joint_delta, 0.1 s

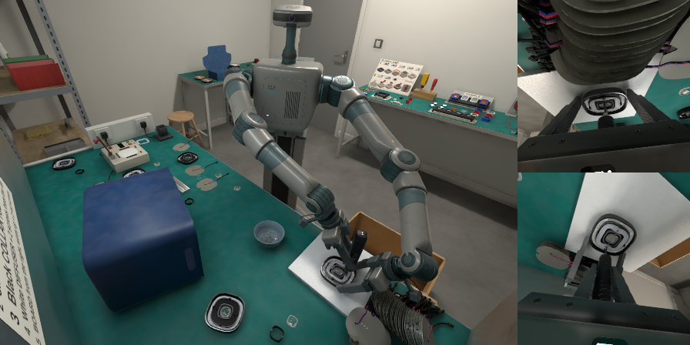R joints 86 -20 -118 44 -56 37 150, 665 345 116, 9 55 -83, -99 15 -1, 34. L joints 68 35 -83 38 115 -89 -121, 668 354 32, -27 -51 -82, 88 -47 0, 109. Torso joints 728. Base. Camera 1246 155 825, -80 -18 -57, -24 97 2

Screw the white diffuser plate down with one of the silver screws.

R500499497501498499504490 L500502501501501500500491 B500500500
